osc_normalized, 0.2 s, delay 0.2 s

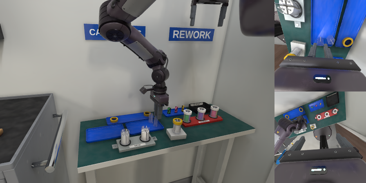R 443 30 496, 0 0 -100, 0 -100 0, 110. L 451 205 66, 0 0 -100, 97 24 0, 25. Base. Camera -216 367 439, 94 -8 -34, -8 -100 2

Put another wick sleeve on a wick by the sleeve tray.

[0.000, 0.000, 0.000, 0.000, 0.000, 0.000, -1.00, -0.004, 0.003, 0.138, 0.000, 0.000, 0.000, 0.59, 0.000, 0.000, 0.000]
